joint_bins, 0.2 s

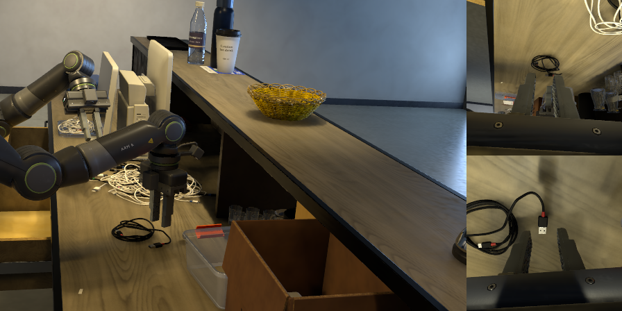R joints 59 -5 53 4 -108 169, 660 -69 69, 0 0 -100, 48 -88 0, 30. L joints 31 39 103 81 -102 -41, 534 250 173, 17 -62 -76, 97 26 0, 20. Torso joints 676. Camera 406 -1380 600, 29 92 -27, 96 -27 9

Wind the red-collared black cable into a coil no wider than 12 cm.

126 127 125 127 133 128 70 128 128 128 128 128 128 47 128
